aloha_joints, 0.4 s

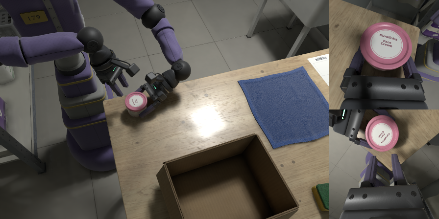R joints 90 -8 -96 87 -109 70 -132, 317 171 98, 22 27 -94, 78 -63 0, 26. L joints 10 46 -7 79 112 -76 88, 342 208 20, 24 -87 -42, -96 -26 0, 62. Torso joints 389. Camera 775 156 707, -49 16 -85, 29 96 2
[0.171, 0.794, -0.124, 1.377, 1.955, -1.324, 1.544, 0.91, 1.574, -0.147, -1.683, 1.516, -1.899, 1.215, -2.297, 0.39, 0.389]

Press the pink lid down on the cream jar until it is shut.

[0.081, 0.840, -0.031, 1.421, 1.993, -1.266, 1.587, 0.86, 1.609, -0.088, -1.662, 1.643, -1.888, 1.252, -2.238, 0.97, 0.389]
